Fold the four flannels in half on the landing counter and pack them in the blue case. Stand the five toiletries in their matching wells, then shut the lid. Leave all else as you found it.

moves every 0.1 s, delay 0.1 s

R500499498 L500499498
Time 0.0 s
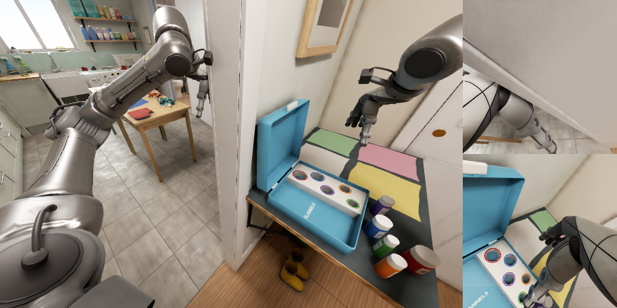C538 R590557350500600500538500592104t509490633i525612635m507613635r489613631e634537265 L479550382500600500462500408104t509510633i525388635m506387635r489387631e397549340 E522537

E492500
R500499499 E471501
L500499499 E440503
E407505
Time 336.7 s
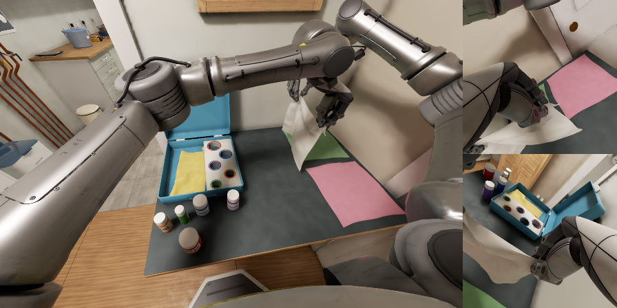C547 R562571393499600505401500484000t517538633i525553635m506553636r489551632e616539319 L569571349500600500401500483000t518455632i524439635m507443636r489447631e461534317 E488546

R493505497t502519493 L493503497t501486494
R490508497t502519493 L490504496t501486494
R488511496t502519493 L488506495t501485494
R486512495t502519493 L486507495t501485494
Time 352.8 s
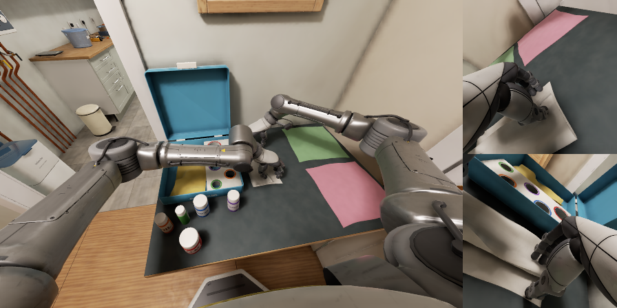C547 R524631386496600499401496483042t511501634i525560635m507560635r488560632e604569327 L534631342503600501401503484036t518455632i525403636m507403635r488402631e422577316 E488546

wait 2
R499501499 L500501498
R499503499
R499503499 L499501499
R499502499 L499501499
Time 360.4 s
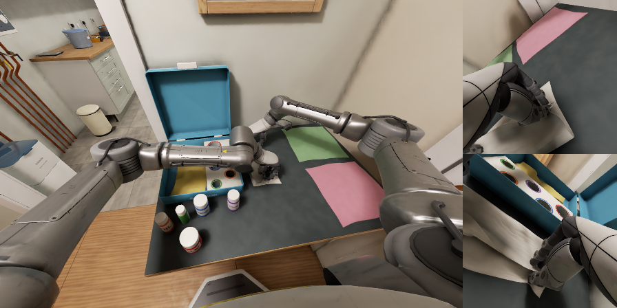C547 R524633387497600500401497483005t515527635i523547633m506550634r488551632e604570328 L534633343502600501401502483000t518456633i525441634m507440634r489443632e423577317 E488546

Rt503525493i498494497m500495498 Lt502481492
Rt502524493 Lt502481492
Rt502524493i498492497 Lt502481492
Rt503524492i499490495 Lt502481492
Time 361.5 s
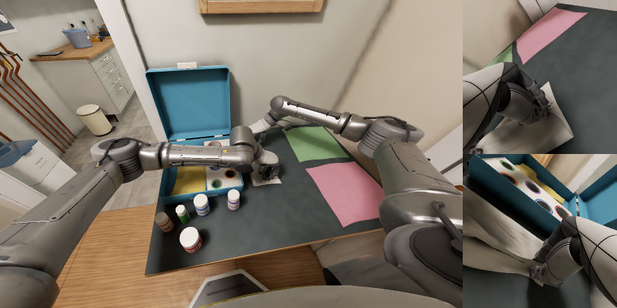C547 R524633387496600500402496483001t516532634i521548633m506550635r488551632e604570327 L534633343502600501401502483000t518456633i525441634m507440634r489443632e423577317 E488546

R499493498t503525492 L500493498t502481492
R499489498t503525492 L499489498t502481493
R499486498t503525492 L499486498500500500500t502482493
R499486498t503525492 L499485498t502482493
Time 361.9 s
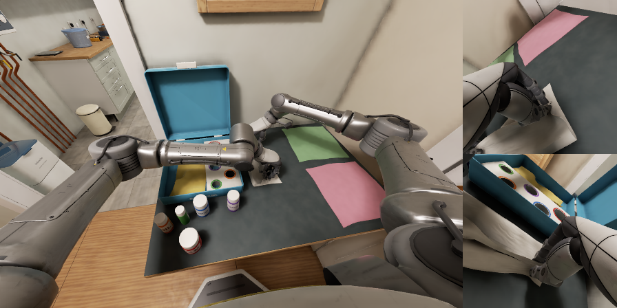C547 R524629386495600499402495483001t516532634i521549633m506550635r488551632e604569327 L534629342502600501401502483000t518455633i525440634m507440634r489443632e423576316 E488546

R499487499t503525492 L499487499t502482492i498510496
R499491500t503525492 L499492499t502482492
R499495499t503525492 L499496499t502482492
Rt503525492 Lt502482492
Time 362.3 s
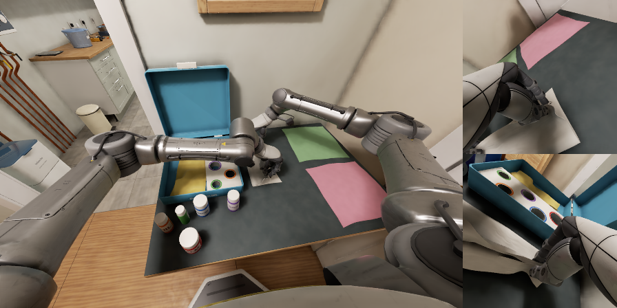C547 R524625386495600499402495483001t516532634i521549633m506550635r488551632e605567327 L534625342502600501401502483000t518455633i525440635m507440634r489443632e422573317 E488546

Rt503525492 Lt502482492
Rt503525492 Lt502482492
Rt503525492 Lt502482492
Rt503525492 Lt502482492
Rt503525492 L500500499t502482492
Rt503525492 Lt502482492
Rt503525492 L499500499t502482492
Rt503525492 Lt502482492
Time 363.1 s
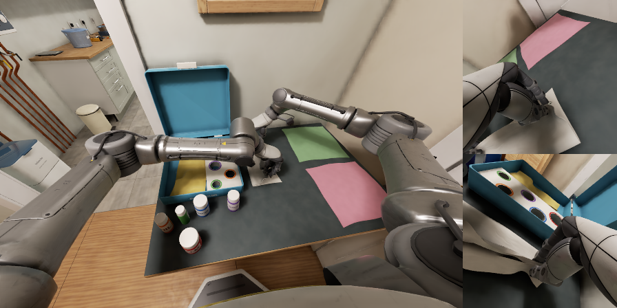C547 R524625386495600499402495483001t516532634i521549633m506550635r488551632e605567327 L534625342502600501401502483000t518455633i525440635m507440634r489443632e423573317 E488546

Rt503525492 Lt502482492
Rt503525492 Lt502482492
Rt503525492 Lt502482492
Rt503525492 L500500500500500499500t502482492
Rt503525492 L500502502500500497500t502482492
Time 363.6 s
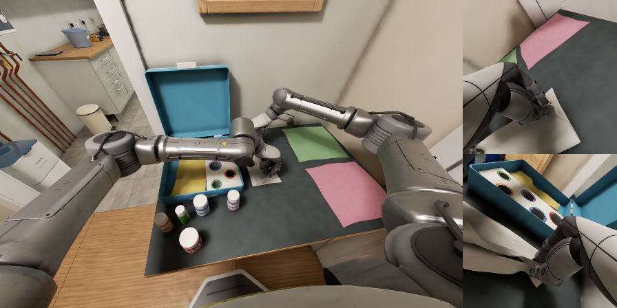C547 R524625386495600499402495483001t516532634i521549633m506550635r488551632e605567327 L534625342502600501401502483000t518455633i525440635m507440634r489443632e423573317 E488546

Rt503525492 L501503504501500496500t502482492
Rt503525492 L501503506501500495500t502482492
Rt503525492 L501503505501500495500t502482492
Rt503525492 L501502503t502482492
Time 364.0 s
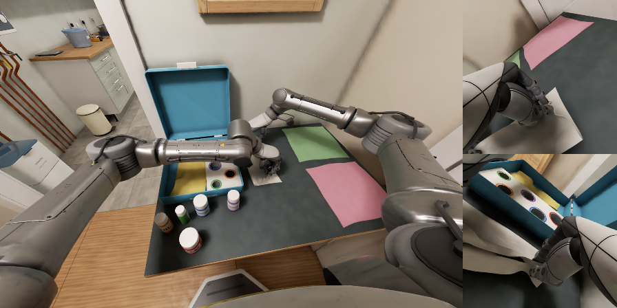C547 R524625386495600499402495483001t516532634i521549633m506550635r488551632e605567327 L535627345508600501402508484000t518455633i525440635m507440634r489443632e422576316 E488546

Rt503525492 L500501501500500498500t502482492
Rt503525492 Lt502482493
Rt503525492 Lt502482493
Rt503525492 Lt502482492
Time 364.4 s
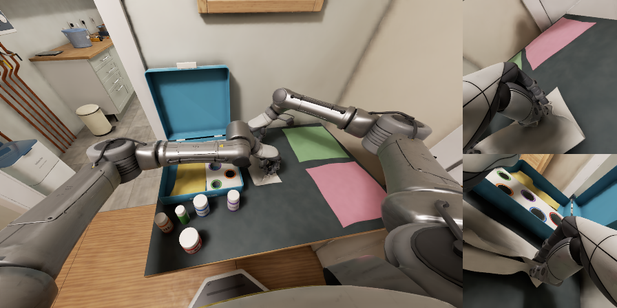C547 R524625386495600499402495483001t516532634i521549633m506550635r488551632e605567327 L535628346511599502402511484000t518454633i525440635m507440634r489443632e421578316 E488546

Rt503525492 Lt502483493
Rt503525492 Lt500491495i498505498m500500499r499496500
Rt503525492 Lt498506499i499494500m500492501r499490500
Rt503525492 Lt497516501i500488501m500487501r500486500
Rt503525492 Lt497519502i501487501m500488501r500490499
Rt503525492 Lt498513502r500492500
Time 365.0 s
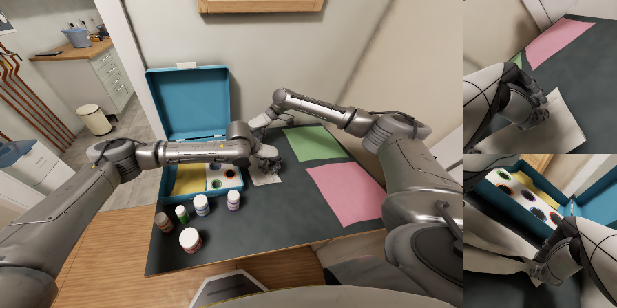C547 R524625386495600499402495483001t516532634i521549633m506550635r488551632e605567327 L535628346511599502402511484017t516464634i525431635m507430635r489431632e421578316 E488546

Rt503525492 Lt499505500i500497500r500496500
Rt503525492
Rt503525492
Rt503525492
Rt503525492
Rt503525492
Rt503525492
Rt503525492
Rt503525492
Rt503525492 Lt500502500i500498500m500498500r500497500
Rt503525492 L500497499500498501500t499506500i500494500m500494500r500494500
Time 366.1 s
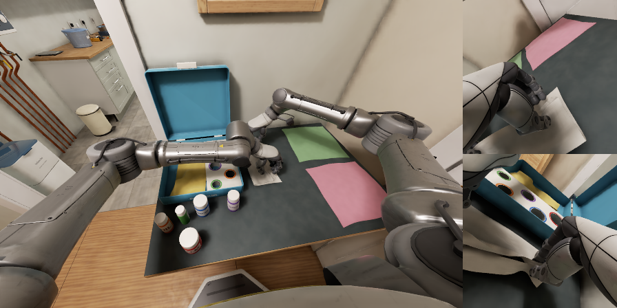C547 R524625386495600499402495483001t516532634i521549633m506550635r488551632e605567327 L535628346511599502402511484030t515473634i525426635m507426635r489426631e421578316 E488546

Rt503525492 L500495499500496501500t499507500i500493500m500493500r500493500
Rt503525492 L501492498500494501500r500495500
Rt503525492 L501491498500491502500
Rt503525492 L501491498500489503500
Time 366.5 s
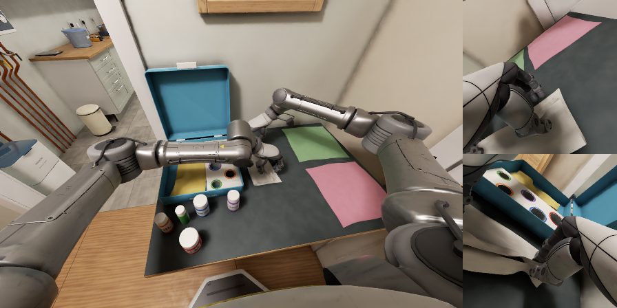C547 R524625386495600499402495483001t516532634i521549633m506550635r488551632e605567327 L535626346509600502403509478044t514479634i525419635m507419635r488419631e422577316 E488546

Rt503525492 L501492498499489503500
Rt503525492 L501494498499488502500
Rt503525492 L501497498500488501500
Rt503525492 L501498498500488501500
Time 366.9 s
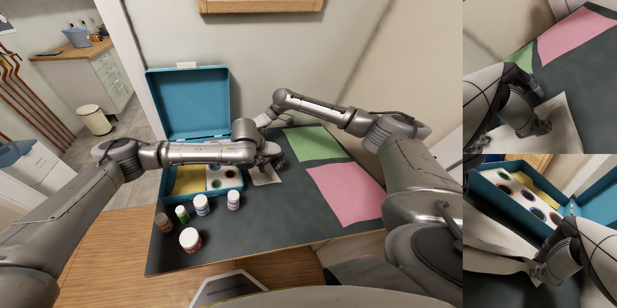C547 R524625386495600499402495483001t516532634i521549633m506550635r488551632e605567327 L536623346505600502408505461045t514480634i525419635m507419635r488418631e424578316 E488546

Rt503525492 L501498498500488501500
Rt503525492 L501499498500488500500
Rt503525492 L501499497500488500500
Rt503525492 L501499497500487501500
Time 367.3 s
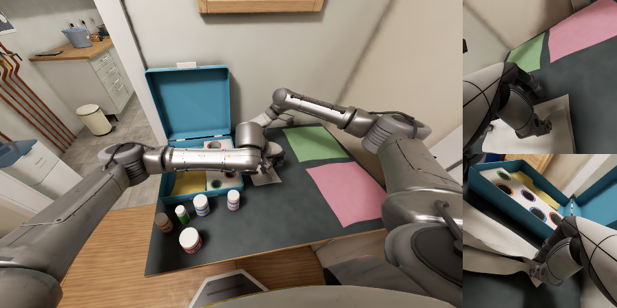C547 R524625386495600499402495483001t516532635i521549633m506550635r488551632e605567327 L537622345504600502417504445045t514480634i525419635m507419635r488418631e426581315 E488546

Rt503525492 L501499498500487501500
Rt503525492 L502499498500488501500
Rt503525492 L501499498500488501500
Rt503525492 L501499497500488500500e510502500
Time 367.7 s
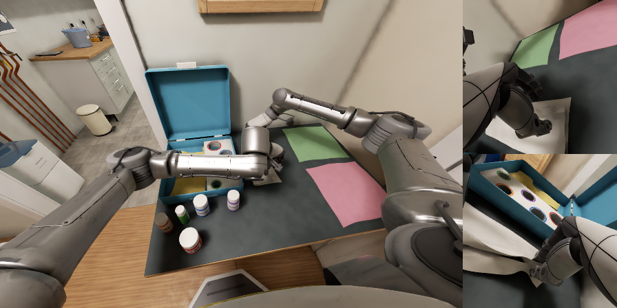C547 R524625386495600499402495483001t516532635i521549633m506550635r488551632e605567327 L537622345502600502429503430045t514480634i525419635m507419635r488418631e430584315 E488546

Rt503525492 L501499497500488500500
Rt503525492 L501499497500489501500
Rt503525492 L501499497500491501500
Rt503525492 L500499498500493501500
